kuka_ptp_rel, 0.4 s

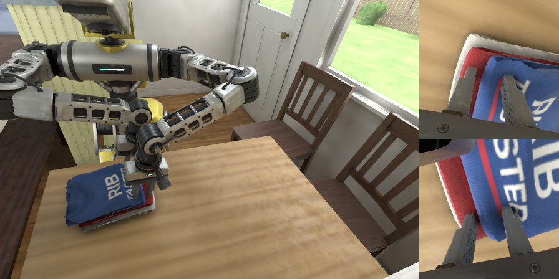R joints 97 -4 -105 103 -89 85 -91, 310 50 840, 9 -19 -98, 27 -94 20, 31. L joints 100 35 -113 108 96 -60 -94, 417 83 840, 2 -20 -98, 28 -94 20, 31. Torso joints 342. Base. Camera 833 164 1395, -75 19 -64, 17 98 9

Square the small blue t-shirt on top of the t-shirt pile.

R: PTP_REL {A1 0.28, A2 -0.97, A3 -0.55, A4 -1.04, A5 0.72, A6 1.50, A7 -0.38}
R: GRIP(21.4)
L: PTP_REL {A1 -0.75, A2 0.72, A3 0.57, A4 0.20, A5 -0.24, A6 1.63, A7 -0.45}
L: GRIP(22.1)
